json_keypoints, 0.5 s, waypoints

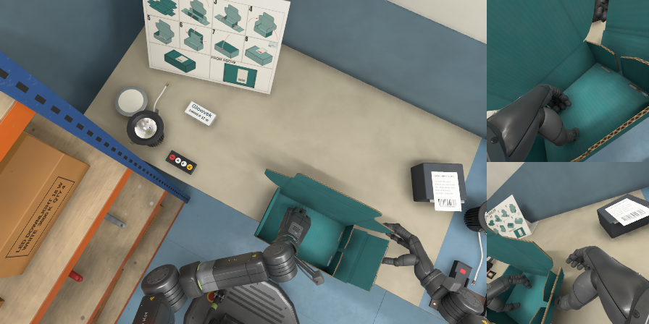R 535 -141 854, -19 85 -49, 97 10 -21, 73, tips 14 2 124, 21 91 126, 4 90 125, -13 91 121, -27 92 108. L 462 68 777, 0 0 -100, -100 8 -1, 47, tips 15 -15 124, 21 -77 125, 4 -77 125, -12 -79 122, -27 -81 109. Base. Camera 367 205 1762, 20 10 -97, 48 -88 1
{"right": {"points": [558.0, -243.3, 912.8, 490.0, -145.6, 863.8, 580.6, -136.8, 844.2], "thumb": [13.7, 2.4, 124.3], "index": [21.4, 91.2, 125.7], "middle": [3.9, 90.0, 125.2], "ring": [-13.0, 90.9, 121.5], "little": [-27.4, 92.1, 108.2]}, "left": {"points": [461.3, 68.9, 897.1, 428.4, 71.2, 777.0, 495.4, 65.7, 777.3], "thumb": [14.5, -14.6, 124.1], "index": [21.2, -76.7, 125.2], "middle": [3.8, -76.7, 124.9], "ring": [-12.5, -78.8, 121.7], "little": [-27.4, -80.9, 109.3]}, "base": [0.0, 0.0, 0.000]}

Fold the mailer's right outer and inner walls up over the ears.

{"right": {"points": [559.3, -241.4, 907.9, 492.9, -139.7, 866.3, 582.2, -129.5, 849.2], "thumb": [17.0, 3.9, 124.2], "index": [20.7, 90.2, 125.7], "ring": [-12.9, 91.1, 121.5], "little": [-27.5, 92.2, 108.2]}, "left": {"points": [459.7, 70.1, 886.2, 428.5, 73.2, 766.2, 491.6, 68.3, 766.3], "thumb": [15.6, -18.0, 124.2], "index": [20.2, -76.9, 125.3], "middle": [3.7, -77.3, 124.9], "ring": [-12.5, -78.6, 121.6]}, "base": [0.1, 0.0, 0.000]}
